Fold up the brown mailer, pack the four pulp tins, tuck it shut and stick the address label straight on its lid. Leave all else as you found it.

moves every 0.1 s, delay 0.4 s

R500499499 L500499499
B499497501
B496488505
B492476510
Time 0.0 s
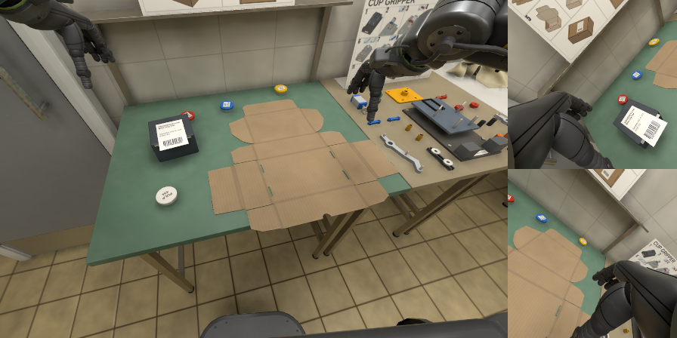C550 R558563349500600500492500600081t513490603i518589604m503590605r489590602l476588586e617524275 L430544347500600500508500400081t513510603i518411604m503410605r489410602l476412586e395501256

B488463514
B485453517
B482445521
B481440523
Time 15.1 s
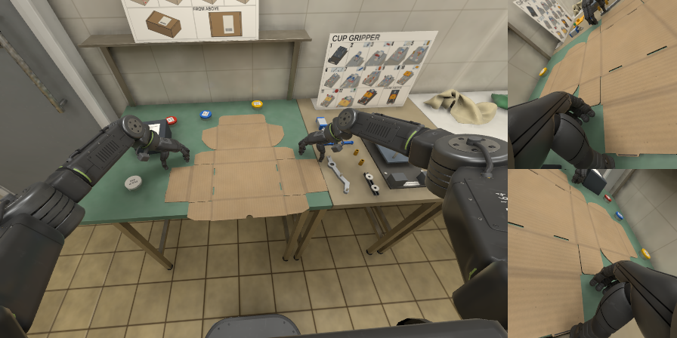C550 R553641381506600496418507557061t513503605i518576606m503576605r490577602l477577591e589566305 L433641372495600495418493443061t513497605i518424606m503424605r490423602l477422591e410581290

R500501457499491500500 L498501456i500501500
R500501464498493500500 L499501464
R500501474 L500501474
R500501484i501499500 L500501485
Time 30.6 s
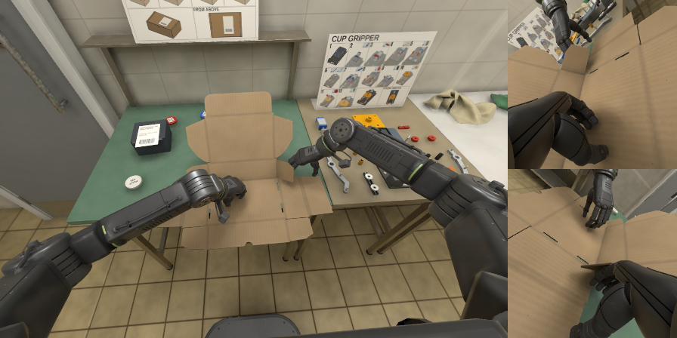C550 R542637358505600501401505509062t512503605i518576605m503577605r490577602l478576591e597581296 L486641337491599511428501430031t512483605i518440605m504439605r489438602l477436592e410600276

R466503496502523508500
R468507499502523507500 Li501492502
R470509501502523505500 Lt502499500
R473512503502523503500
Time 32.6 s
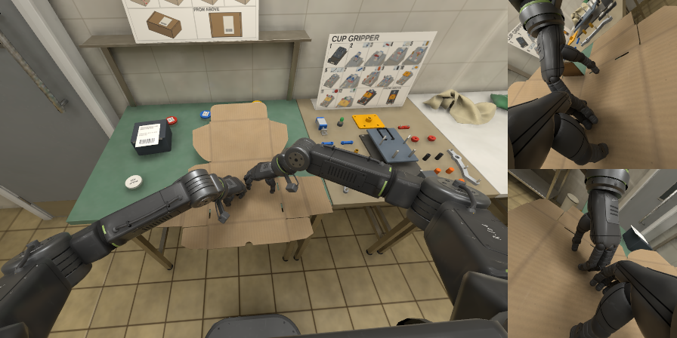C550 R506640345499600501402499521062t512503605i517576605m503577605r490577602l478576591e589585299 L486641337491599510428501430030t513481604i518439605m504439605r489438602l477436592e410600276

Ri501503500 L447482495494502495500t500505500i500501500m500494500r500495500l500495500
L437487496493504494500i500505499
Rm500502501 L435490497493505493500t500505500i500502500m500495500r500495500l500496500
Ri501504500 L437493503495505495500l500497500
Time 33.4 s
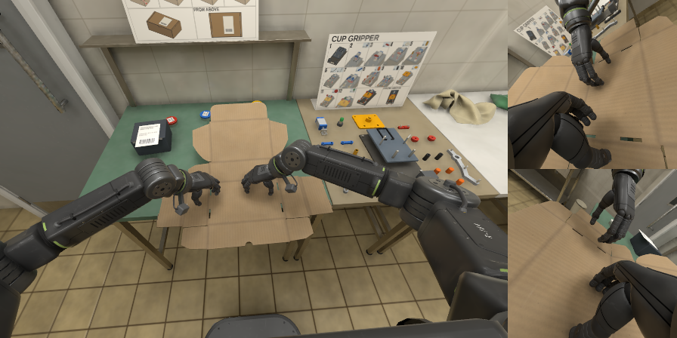C550 R505642345499600500401499515061t513501605i517574605m504575605r490577602l478576591e587586300 L464634334498600502427500432047t513490604i518430605m503431605r489431602l477429592e395591269

Rt499503500i501505499 L447497519500504500500t500503500i500497500m500497500r500497500l500497499e492486497
Ri500499500m500504501 L457499531500503500500t500503500i500497500m500497500r500497500l500497499e503493512
Rm500505502 L468501545500503500500
L478503559500503500500
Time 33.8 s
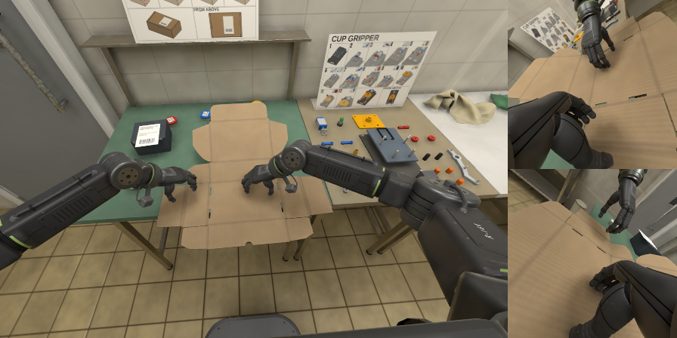C550 R505642345499600500401499515063t513501604i518577605m503575605r490577602l478576591e587586300 L446633338500600500424500435054t512494604i518427606m503427605r489427602l477425592e387584263

Rt499505500 L485503561500503501500
Rt499505501i499498501m500506503 L492502545
hold
Rt499506501
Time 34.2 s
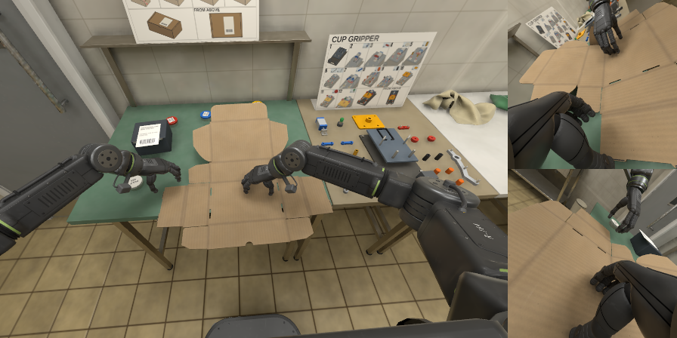C550 R505642345500600501401500515064t513500604i518578605m503575604r490577602l478577591e587587300 L432633348501600500421500438061t512497604i518424606m503424605r489424602l477422591e387581265

Rm499507502
hold
Rt499506500
Rm500507501
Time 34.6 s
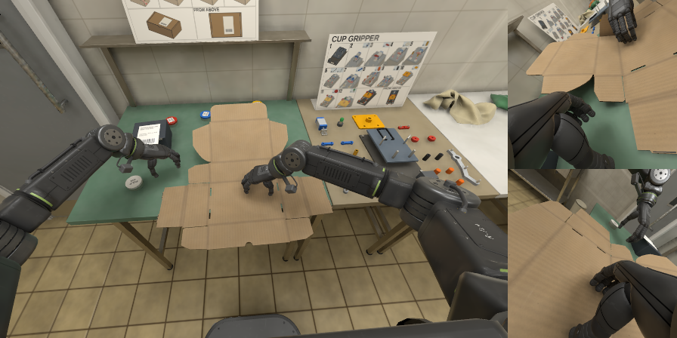C550 R505642345499600501401499515062t513501604i517576606m504575605r490577602l477577591e587587299 L429634361500600499420500440061t512497604i518424606m503424605r489423602l477422590e395583277

Rm500508501
L500501501
Ri500500499 L500502502
hold
Rt499506501m500508502
hold
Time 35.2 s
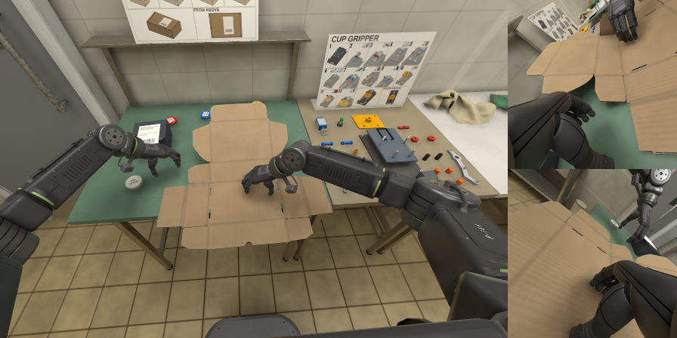C550 R505642345499600501401499515062t513502604i517576606m503576605r490577602l477577591e587587299 L429634361500600500420500440061t512497604i518424606m503424605r489423602l477422590e396583277

hold
Rt499506500
Rm500509501
L506505507500502500500
L514513517500505499500
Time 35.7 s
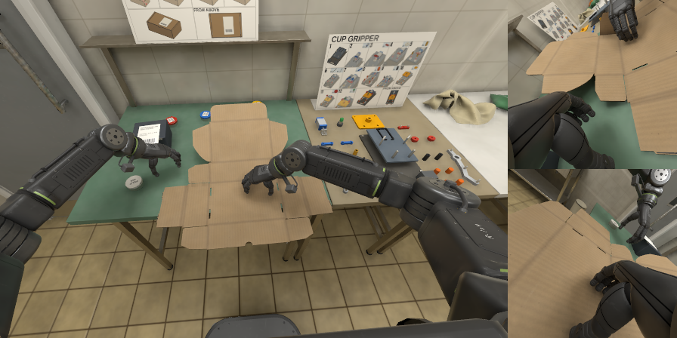C550 R505642345499600501401499515062t513502605i517576605m503576605r490577602l477577591e587587300 L429634362500600500420500440061t512497604i518424606m503424605r489423602l477422590e396583278

L525516520500509500500
Rt499506500 L533513514500511500500
L530509497500515502500
L519508479499518503500
Rm499509501 L509509466498520504500
L503509458497521505500
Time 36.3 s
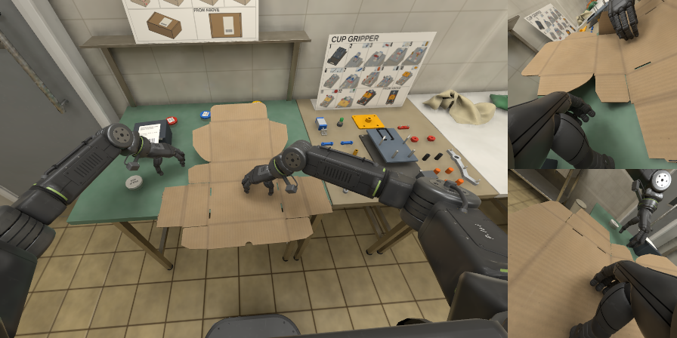C550 R505642345499600501401499515062t513502604i517576605m504576605r490577602l477577591e587587299 L434638366500600500417500445061t512497604i518424606m503424605r489423602l477422590e404585284

Rt498507501 L508503456498517503500i502500500e479500481
L514492458499509501500
Rm499510502 L522483464500501498500i501500500
L527479470501495496500
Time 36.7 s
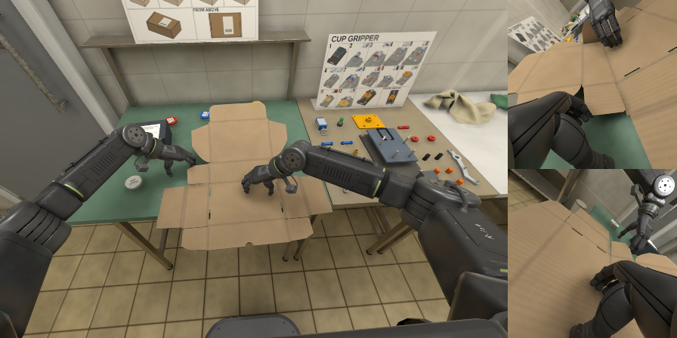C550 R505642344499600501401499515062t513502604i517576605m504576605r490577602l477577591e587587299 L440640362497600500409497458061t512497604i516424605m503424605r489423602l477422590e404586284

Rm498510502 L532481479502490494500i501499500
Rt499507500 L535484487502485492500
L536490495503482491500i499500500
L534497500503480491500i499500500
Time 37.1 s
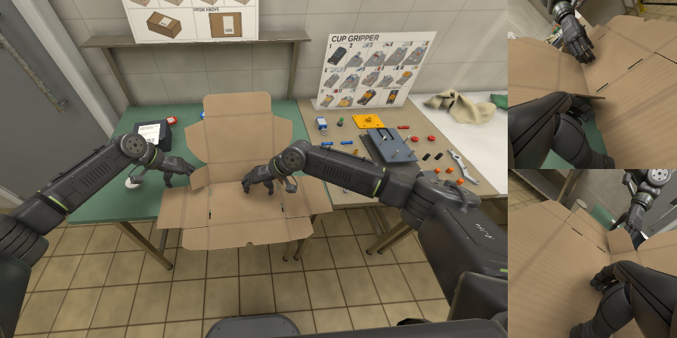C550 R505642345500600500401499515062t512502605i517576605m504576605r490577602l477577591e587586300 L443638349495600499405495471061t512498604i518424605m503424605r489423602l477422590e397585277

L532503504504479492500
L530507506504478493500
L528509507504477495500
Rt500506500 L525511508503477497500
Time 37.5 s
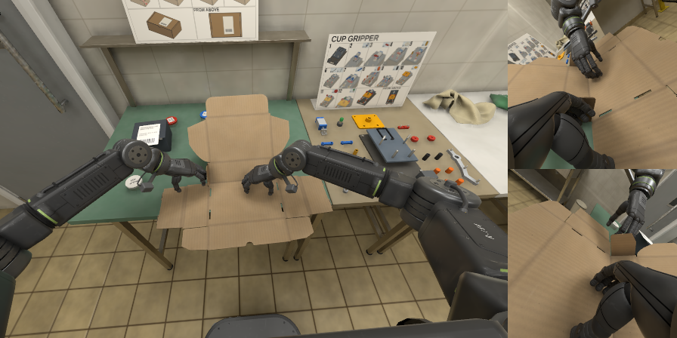C550 R505642345499600501401499515061t512502605i517576605m503576605r490577602l477577591e587586300 L454633344501600501409502458061t512498604i518423605m503424605r489423602l477422590e394586273

Rm498510501 L523514509501477499500
L520517510500477500500
L519513497501482499500
L519504475505491496500
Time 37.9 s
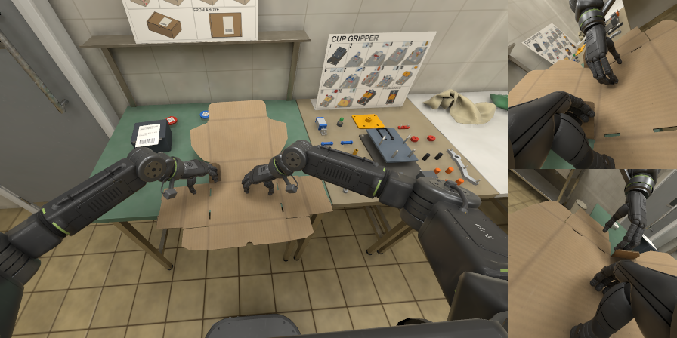C550 R505642345499600501401499515061t512502604i517576605m503576605r490577602l477577591e587587300 L464634346508599506422510438061t512498604i517424606m503424605r489423602l477422590e396590272

L520496454509500493500
Rt500506501 L520492441511505491500
L520492436512507490500
L519495434512508489500
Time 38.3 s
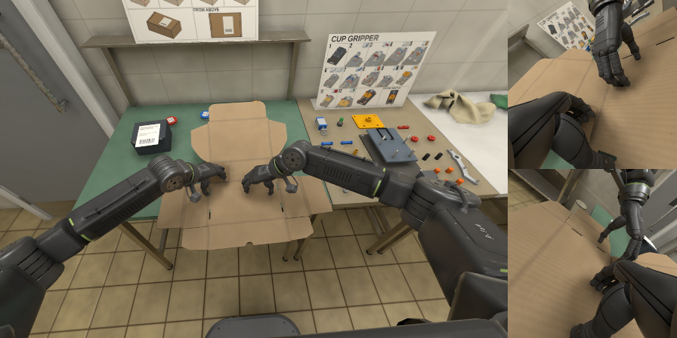C550 R505642345499600501401499515061t512502604i517576605m504576605r490577602l477577591e587587300 L471639348507599509440511421061t512498604i517424605m503424605r489424602l477422590e402597272

L518497433512509489500
L517499433512509488500
L517499433512509488500
Rt501505500 L518500433512508488500
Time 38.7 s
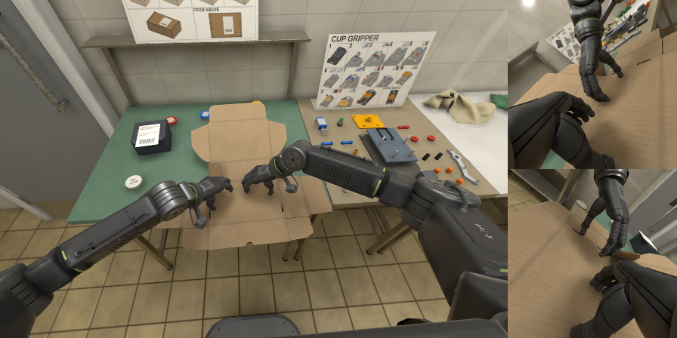C550 R505642345499600501401499515061t512503605i517576605m503576605r490577602l477577591e587587300 L478637333515597520440525424061t512498604i517424605m503424605r489423602l477422590e398601261

L514500446510507491500
L509500465
L504501484503502497500
R499510500499500499500m498510500
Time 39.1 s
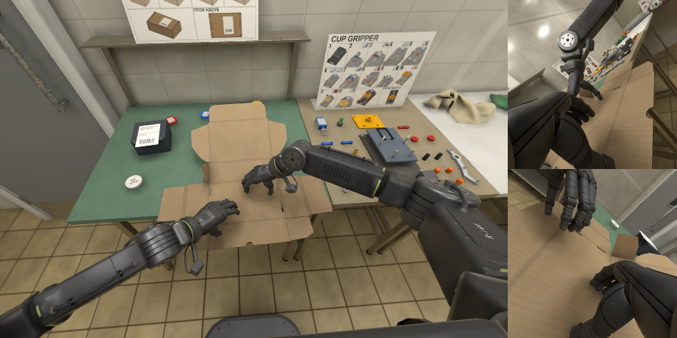C550 R505642345499600500401499515061t512503605i517576605m503577605r490577602l477577591e587586300 L484636313529591531438542434061t512498604i517424605m503424605r489423602l477422590e394604243

L500501500
Rt502505500
Rm499509501
Rm499508501
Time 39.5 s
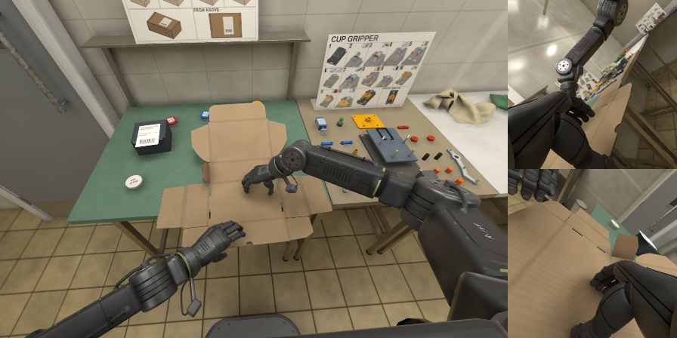C550 R505642345499600501401499515061t512503604i517576605m503577605r490577602l477577591e587587300 L488635299538585537438552441061t512498604i517424605m503424605r489423602l477422590e394605230

hold
L499501501
hold
Rt502505501m499507501
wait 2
Rm500507502
hold
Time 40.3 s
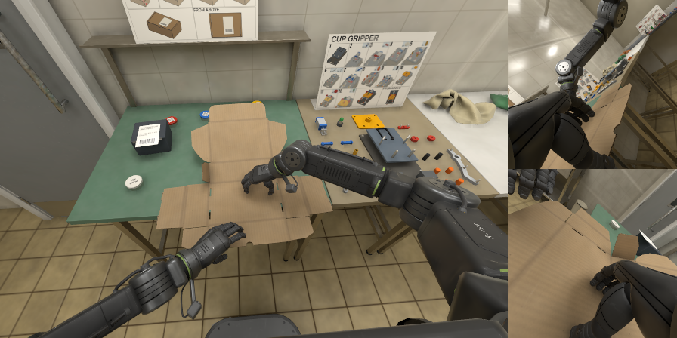C550 R505642345499600501401499514062t512502604i517576605m503578605r490577602l477577591e586587300 L488635299538585537439553441061t512498604i517424605m503424605r489423602l477422590e395605229

Rm500506502 L501504498501501499500
Rt501506501 L507517487505502494500
L513532475510503489500
L516546470513503486500
L516554472513503486500
L513560486512502487500
L508560502510501489500
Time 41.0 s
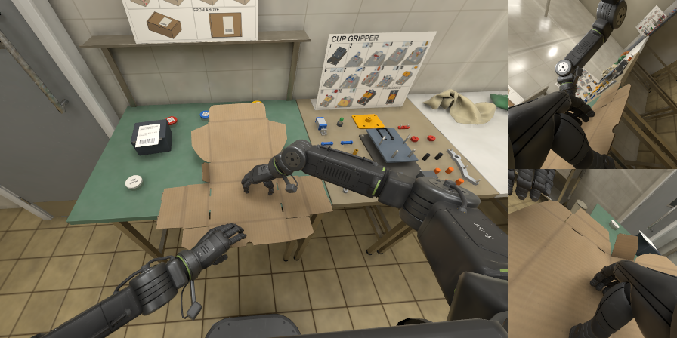C550 R505642345499600501401499514062t513502605i517576605m504577605r490577602l477577591e586587300 L489636298540584538439555443061t512498604i517424605m503424605r489423602l477422590e395605227

R500510499t501506500 L502548524
Rm500505501 L498529535502500497500
L497501528496501503500l498502501
L498476514491502509500l496500500
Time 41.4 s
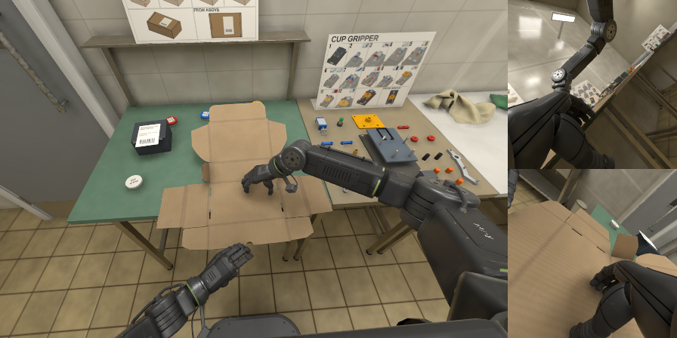C550 R505642345499600501401499514062t513502605i517576605m503577606r490577602l477577591e586587300 L494651291553571547447571453061t512498604i517424605m503424605r489423602l477422590e408612212

Rt504504500m502502501 L498462502488504513500l494498500
Rt504503500m502501501 L498459498486505516500r499499500l495500500
Rm502500501 L497460500486505517500r498498500
Rt504502500m502499501 L495462505486506518500r498496500l500501500
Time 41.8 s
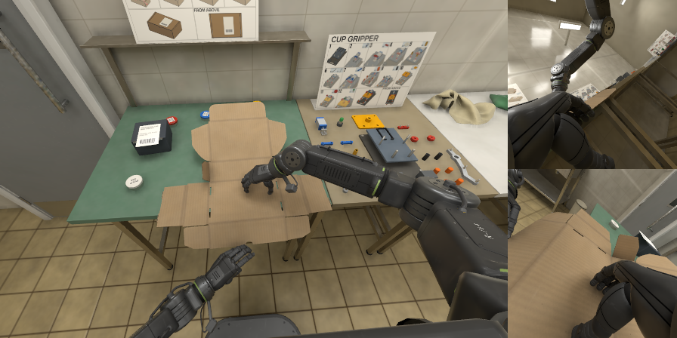C550 R505642345499600501401499515062t511504605i517576605m502580606r490577602l477577591e586587300 L495663297557565551451576458061t512498604i517424605m503424605r490424602l481424591e416618217

Rm502499501 L494463508486506518500r497493500l501498499e463459576
Rt504502501m503498502 L493464512486506518500r497492500
Rt504502501m503497501 L493465516485506519500r499498500
Rt504502501 L494465522486505519500r500501500
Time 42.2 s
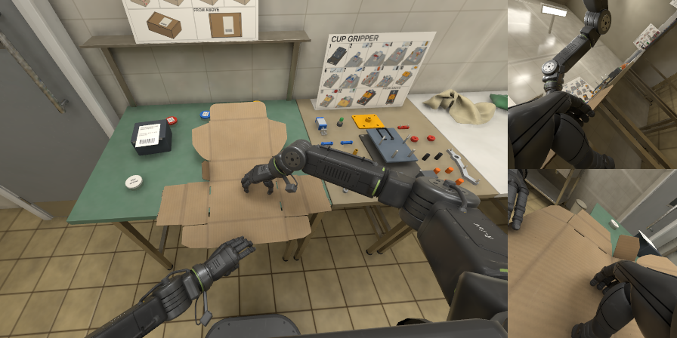C550 R505642345499600501401499515062t511504604i517576605m502580605r490577602l477577591e586587300 L494652297548579539438562451061t512498604i517424605m503425605r492428602l475424591e402611227

Rm502497501 L495468529487504519500
Rm502497501 L495473533488503518500
L496480538489501516500
Rm502496502 L497487540490500514500
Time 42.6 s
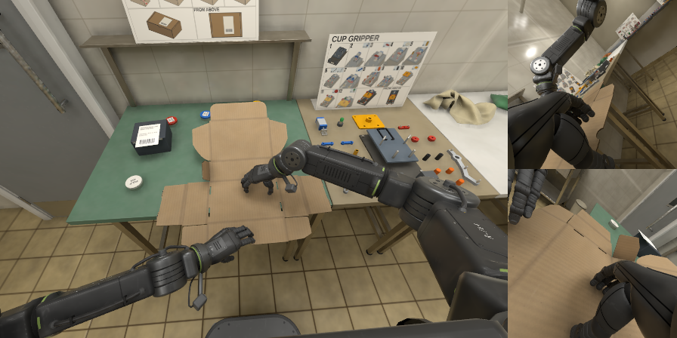C550 R505642345499600501401499515062t513503604i517576605m503579605r490577602l477577591e587586300 L493641300534591525426542448061t512498604i517424605m503424605r489421602l477424591e392600249

Rm502496501 L498496539492498512500
Rm502495501 L498500529493498510500
L497494501497500506500
Rm502494501 L495482476500503502500t500502500i500499500m500498500r500499500l500497499
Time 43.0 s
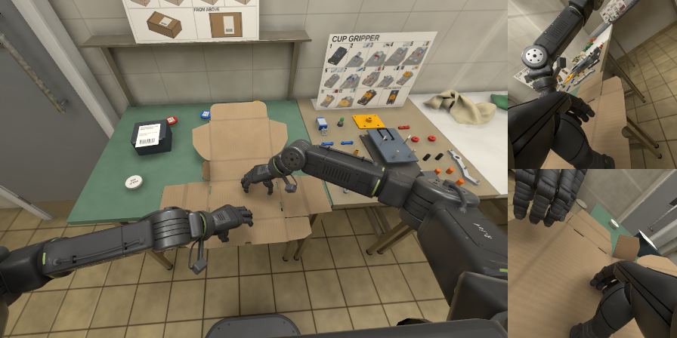C550 R505642345499600501401499515062t513503605i517576605m503579605r490577602l477577591e587586299 L491633309516598511418520446061t512498604i517424605m503424605r489423602l477424591e394590268

Rt503502500 L490469473500506501500
Rm502494501 L484462488499508501500t500499500m500501500r500502500l500499500
Rt503502501 L481467516499510501500t500492500i500503500m500503500
Rt504502501m502493501 L479477537500512500500t500497500i500502500l500502501
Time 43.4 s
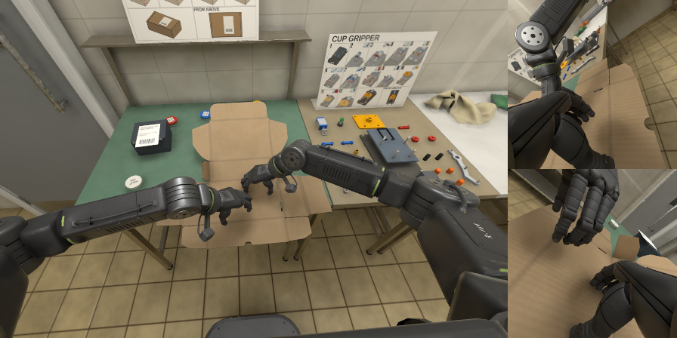C550 R505642345499600501401499515063t513502605i517576605m503579605r490577602l477577591e587586299 L489632318505600503417506444061t512498604i517424605m503424605r489423602l477424591e398586277

L479486552500513499500t500497500i500504500m500504500r500503500l500503501
L478489557500513499500t500491500i500504500r500505500l500504501
L476490557499514502500t501475497i500512500m500507500
L473489553498516506500t500497500i500503500m500504500r500504500l500503500
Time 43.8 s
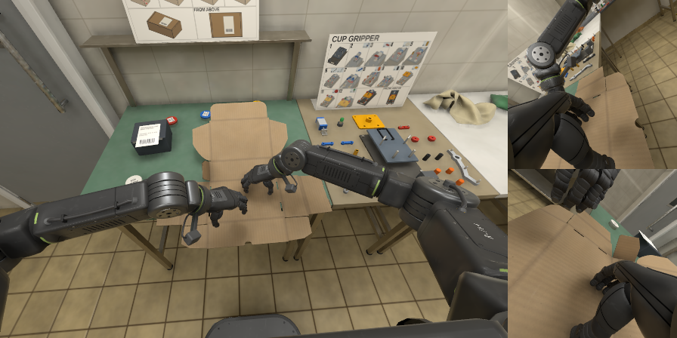C550 R505642345499600501401499515062t512502604i517576605m504578605r490577602l477577591e587587300 L485622313504600502413505450061t513497604i517423605m503424605r489424602l477422591e393580276

Rm501493501 L471489550497517511500t500496500i500505500m500504500
L470488548496518514500t500510501i500499500m500502500r500503500l499501500
L469488547495519515500l499502500e531476535
Rt504503500 L471489543495518514500t500505500e532472534
